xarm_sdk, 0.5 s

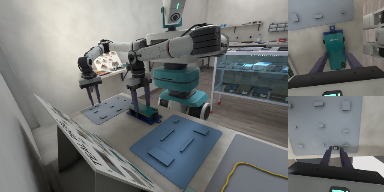R 471 -326 29, 0 0 -100, 98 -20 0, 33. L 368 8 52, 0 0 -100, -100 2 0, 72. Base. Camera 798 489 393, -63 -67 -40, -70 71 -10
right.set_servo_cartesian([470.5, -326.0, 29.2, 180.0, -0.1, 78.4])
right.set_gripper_position(219)
left.set_servo_cartesian([368.3, 8.3, 52.3, 179.7, 0.1, -90.9])
left.set_gripper_position(480)
base.move(0.0, 0.0, 0.0)

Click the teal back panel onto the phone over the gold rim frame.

right.set_servo_cartesian([470.6, -325.9, 29.4, 180.0, -0.1, 78.4])
left.set_servo_cartesian([368.2, 8.3, 55.2, 179.8, 0.1, -90.9])
left.set_gripper_position(580)
